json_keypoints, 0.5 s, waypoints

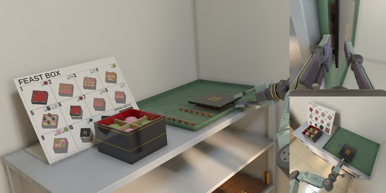R 743 -66 45, 94 0 -35, 35 1 94, 24. Base. Camera 83 1056 458, 71 -65 -28, -69 -72 -10
{"arm": {"points": [630.4, -66.2, 86.3, 735.5, -66.3, 24.4, 750.5, -66.0, 65.4]}, "base": [0.0, 0.0, 0.000]}

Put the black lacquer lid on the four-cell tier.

{"arm": {"points": [640.3, -67.4, 82.5, 745.5, -67.6, 20.9, 760.3, -67.3, 61.0]}, "base": [0.4, 0.0, 0.000]}
